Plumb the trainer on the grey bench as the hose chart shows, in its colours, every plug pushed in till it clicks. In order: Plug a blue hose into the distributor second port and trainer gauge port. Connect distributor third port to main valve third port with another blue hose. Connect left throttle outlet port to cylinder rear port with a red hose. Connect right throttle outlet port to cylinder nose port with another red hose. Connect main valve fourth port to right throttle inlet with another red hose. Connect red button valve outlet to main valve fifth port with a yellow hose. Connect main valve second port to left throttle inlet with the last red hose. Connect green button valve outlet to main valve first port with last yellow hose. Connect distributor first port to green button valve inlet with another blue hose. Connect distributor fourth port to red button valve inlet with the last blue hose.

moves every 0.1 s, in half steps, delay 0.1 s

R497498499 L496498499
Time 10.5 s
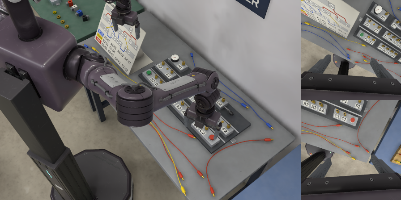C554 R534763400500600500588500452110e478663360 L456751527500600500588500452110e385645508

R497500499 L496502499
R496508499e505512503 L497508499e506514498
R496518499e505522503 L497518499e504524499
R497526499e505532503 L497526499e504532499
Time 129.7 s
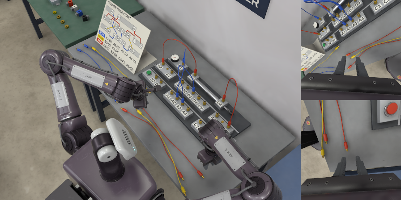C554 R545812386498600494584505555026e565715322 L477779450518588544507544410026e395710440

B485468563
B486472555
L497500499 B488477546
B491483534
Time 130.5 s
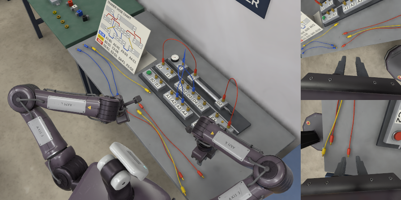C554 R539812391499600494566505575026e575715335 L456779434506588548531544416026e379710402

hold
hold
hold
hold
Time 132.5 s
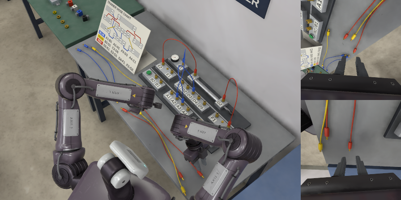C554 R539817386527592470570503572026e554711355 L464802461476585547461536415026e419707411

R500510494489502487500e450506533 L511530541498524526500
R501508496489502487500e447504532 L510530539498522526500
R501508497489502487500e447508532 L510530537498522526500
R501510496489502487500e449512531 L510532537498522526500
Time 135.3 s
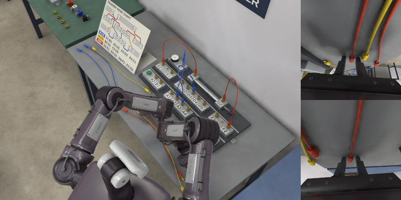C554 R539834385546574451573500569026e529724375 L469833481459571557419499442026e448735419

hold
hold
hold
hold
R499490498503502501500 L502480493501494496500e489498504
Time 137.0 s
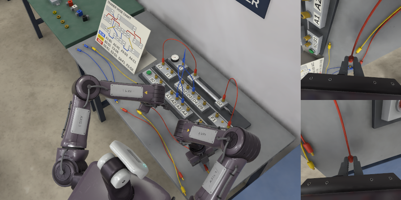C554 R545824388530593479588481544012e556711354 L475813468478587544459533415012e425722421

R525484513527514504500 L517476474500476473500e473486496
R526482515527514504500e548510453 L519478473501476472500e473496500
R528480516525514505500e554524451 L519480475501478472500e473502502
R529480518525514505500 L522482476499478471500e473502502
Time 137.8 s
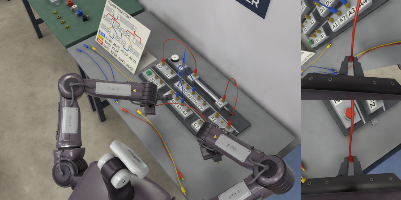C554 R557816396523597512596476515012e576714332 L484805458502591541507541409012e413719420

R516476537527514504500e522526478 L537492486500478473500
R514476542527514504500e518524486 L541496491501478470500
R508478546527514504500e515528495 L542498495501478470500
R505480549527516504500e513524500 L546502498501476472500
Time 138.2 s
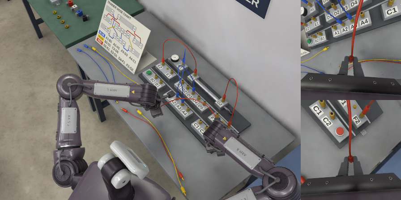C554 R561810405521594528597478500012e581720326 L493803455514589543531537412012e412721421

R504482551527514504500e510526505 L549504501501476472500
R502486552525514505500e509528510 L550506505501478472500
R502488552525514505500 L551508509501478470500
R501490554527514504500 L553508514501478470500
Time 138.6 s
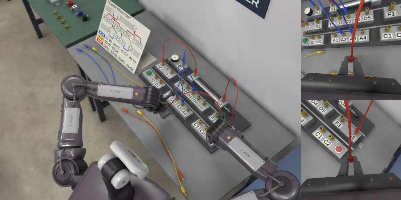C554 R562807415522588541597482487012e584726326 L502804456523586546551530419012e415725423

R500492557527514504500 L554510518501478472500
R501496556527514504500 L555510522501478472500
R501496554527514504500 L559510525501478470500e540526506
R499498555527514504500 L559508531501478470500
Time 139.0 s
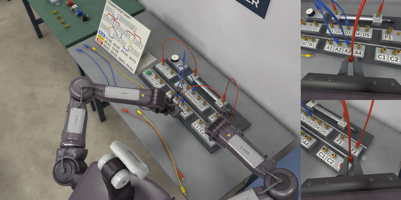C554 R563806429525579556595490471012e584729330 L516807460533579552571516431012e421731425

R500500557525514505500 L560506537501478472500
R500502563520510502500e486510542 L564502549500484481500
R501504567513506500500e480506549 L569498557501492489500
R501508563506502500500e478510549 L564496561
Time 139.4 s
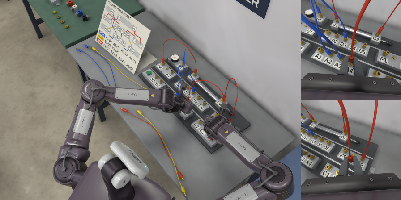C554 R564806440529570566592498461012e582732337 L528809467539572557582502442012e431737425

R501512554e479514545 L553498559501500497500
R501514542e483514537 L539504548
R499514530e486514530 L526510536
R498508513e491508518 L513506519
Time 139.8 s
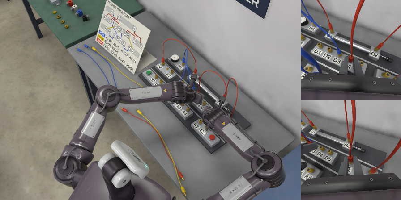C554 R565809454530567568592500460012e578734346 L542809481540571559583499445012e444742422

R497502503
L496498499
hold
hold
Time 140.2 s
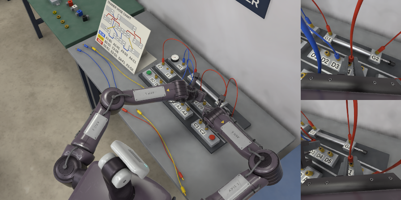C554 R565811457530567568592500460012e577735348 L545811484540570559583499444012e447743421

R499498498
L496498499
L493498498
hold
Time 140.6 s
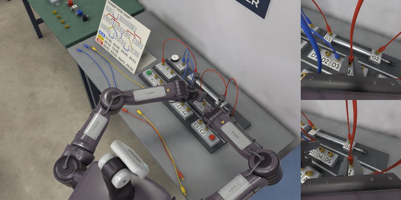C554 R565811457530567568592500460012e577735348 L545811484540570559583499444012e447743421

hold
L497498499
hold
R497502499 L497502499
R496510499 L497508497501498502500
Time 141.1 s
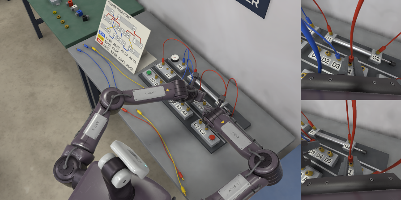C554 R565811457530567568592500460012e577734348 L544811484540570559583499444012e447743421

R494514500500502500500 L497512497
R496512499 L497512497
R497512499e505524503 L497512499
R497514497e507528502 L497514499
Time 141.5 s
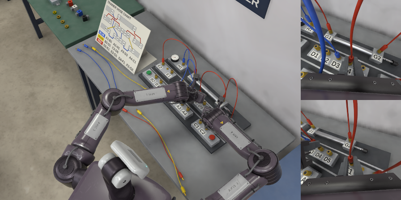C554 R565813457530567568591500459012e577736349 L544813484539571559583500445012e447745421

R499518496e503522503 L497520497
R497520499 L497530497498500501500
R497522499 L496538495495500504500
L496542495
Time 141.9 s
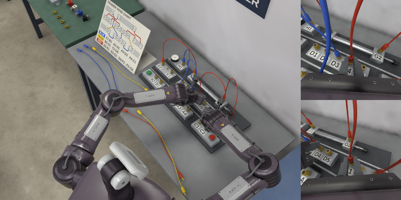C554 R564815457531565569591500459012e578740348 L544815484540569560584500445012e448746421

L496550493492502507500
L496558493
R497518499 L496560493
R497524499493498504500
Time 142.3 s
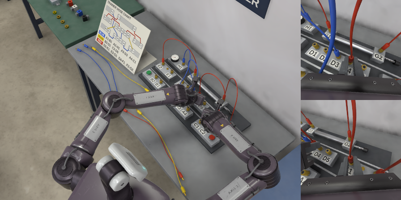C554 R564815457531565569591500459012e578740349 L544816484540569561584500446012e448748421

R497532497 L496544493e513512494
R494540496 L496528495492502507500e509502495
R494550496490498503500 L497516497493502504500e506498498
R494556494487498504500 L497508497
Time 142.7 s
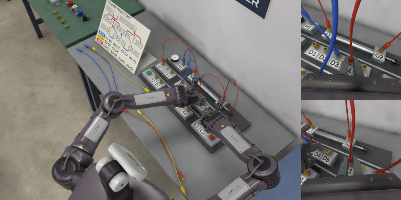C554 R564816457531565570591501459012e579741349 L544817484539569561584500445012e449748421

R496556493 L499504498
L499502496
hold
L499502496499500503500
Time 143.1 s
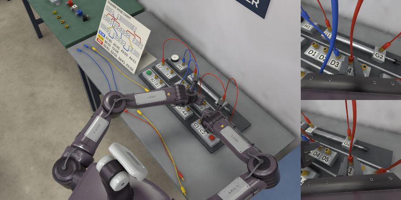C554 R564817457531565569591501459012e578741349 L544817484539570559583500445012e449747421

hold
hold
hold
R496534495494500502500 L497502499498500501500
R497518497498500501500 L497500499500500500500
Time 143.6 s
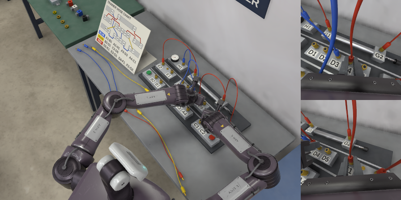C554 R564817457531565569591500459012e578741349 L544817484539570560584500445012e449747421

R497506499498500501500 L497496499
R497496499 L497494499
R497494499
hold
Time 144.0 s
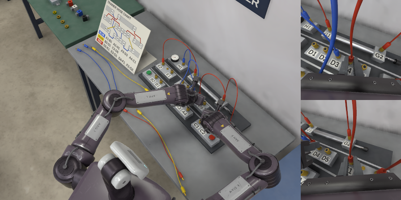C554 R564817457531565569591500458012e579741348 L544817484539570560584500445012e448746421

R497494499502500499500
hold
R497494499502500499514 L497494499500500500514
hold
hold
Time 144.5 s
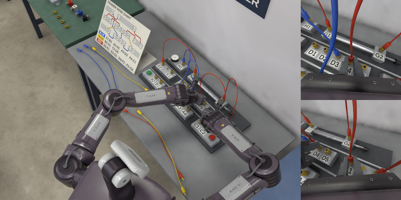C554 R564817457531566569591500458012e579741348 L544817484539571559584500445012e448746421

hold
L497494499
hold
R497500497 L494502494
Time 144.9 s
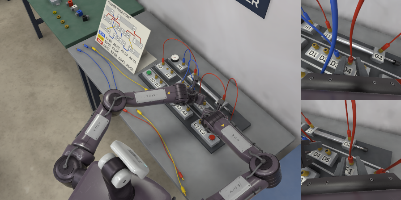C554 R565816457531565569591501458026e579741348 L545816484539570560584500445026e448746421

R489494485e499492498 L480496477
R481486468e503486491 L460490456
R473482454494498500500 L445490440501500502500
R469488449485494501500 L439494436500504506500
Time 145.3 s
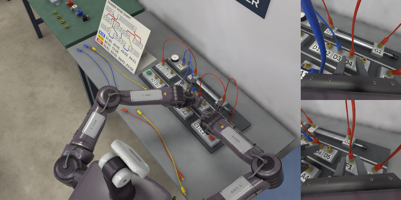C554 R562815452531566569591500458026e580739347 L539815478539570560584501445026e443743423

R470494453479492500500 L441498441499512515500e458476507
R473498456475492500500 L443502449497518524500e471472501
R473500456473490500500 L447504452497522528500e479474499
R473500456473490500500 L445502453497522528500e482476497
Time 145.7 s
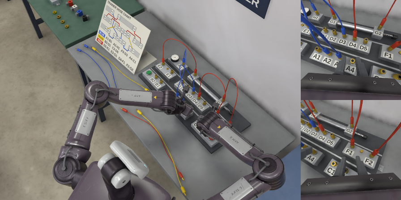C554 R556813442527576559593494465026e580736345 L527815466535575555577511437026e432737425

R471500455473490500500 L445500455499522530500
R470502453473492500500e485482513 L444500457499522530500
R472504452473492500500 L443500462497522528500
R472502452475490500500 L443500466497522528500
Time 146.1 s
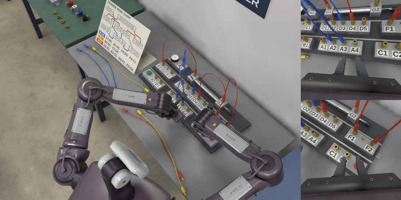C554 R550814432523587544596489473026e578732346 L515815456527583549561525425026e428731424

R471504450475490500500 L442498470497522528500
R473502448473490500500 L441496475497522528500
R474500447473490500500e481478513 L441494488497522528500e487478492
R474500447473490500500e475464512 L441492498499522530500
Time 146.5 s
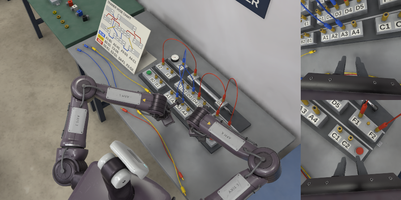C554 R544815422519594528597485484026e576730347 L503814451516589544541534415026e423727423

R474500445473492500500e472462511 L442488510499522530500
R475498443473492500500e473466509 L447488519497522528500
R480498444473490500500e473468507 L454490526497520528500
R480496445473490500500e471468509 L459492528499522528500
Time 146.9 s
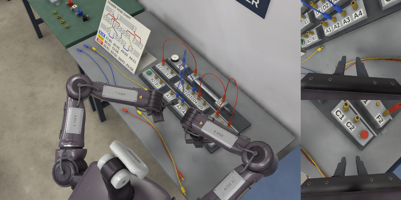C554 R539815410518598509598483494026e570722349 L491812454504591540518539410026e420722421

R480496444473490500500e470468510 L461494529499522528500
R480496444475490500500e467470509 L461496528499522528500
R478496446475492500500e470480512 L462498525499522528500
R478494446473492500500e469482514 L463500522499522530500
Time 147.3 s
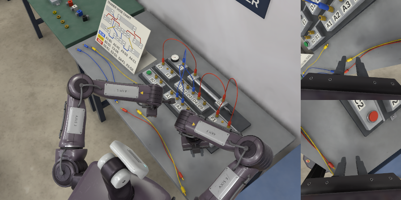C554 R535814398518598491598483505026e564715350 L482811461491591540493539408026e421720420

R479496448473490502500e465480516 L467502521499522530500
R477496449473490502500e466484517 L468504519499522528500
R476498451473490500500e461488521 L470508516499522528500
R476498453473490500500e455488523 L473510515499522528500
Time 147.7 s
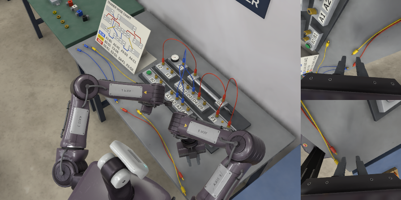C554 R531813388518595475598485514026e557710353 L476812465479589541473535410026e426719419

R477500455473492500500e459494524 L475512512499522528500
R477502455475492500500e462502527 L478512511499522528500
R476506457475490500500e457502529 L482514508499522528500
R478506459473490500500e448498527 L485514507499522528500
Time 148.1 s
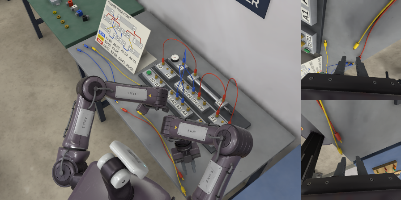C554 R525814377521587456596489525026e549708357 L470815469467583544449524417026e432720418

R479510461473490500500e449508531 L487518506499522528500
R478514465475490502500e457520535 L489518506499522528500
R484520470475492502500e461526536 L492516502499520528500
R488522475477494501500 L496514501499518523500
